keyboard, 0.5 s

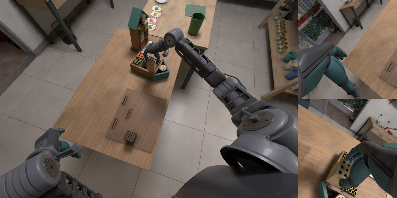R 17 611 551, -1 100 0, -88 -1 47, 49, tips 14 11 124, 24 74 125, 6 74 125, -10 43 56. L -290 477 43, 0 100 0, 71 0 -70, 96, tips 15 12 123, 21 -106 124, 4 -106 125, -13 -107 122. Base. Camera 795, 0 91 42, 100 0 0

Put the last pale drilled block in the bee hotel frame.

R> d5 f17 w19 x15 thumb 1 1 -1 index 0 1 1
